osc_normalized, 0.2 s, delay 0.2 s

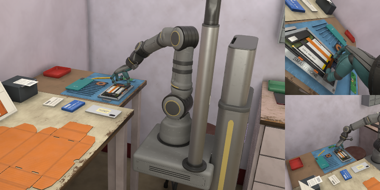R 394 -173 19, -1 4 -100, 100 2 -1, 25, tips 14 13 91, 13 64 92, 5 37 54. Base. Camera -214 1134 581, 32 -86 -39, -93 -36 3

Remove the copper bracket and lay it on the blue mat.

[0.006, -0.004, 0.045, 0.000, 0.000, 0.000, 0.76, 0.000, 0.000, 0.000, 0.000, 0.000, 0.000, 0.000, 0.000, 0.000, 0.000, 0.000, 0.000]
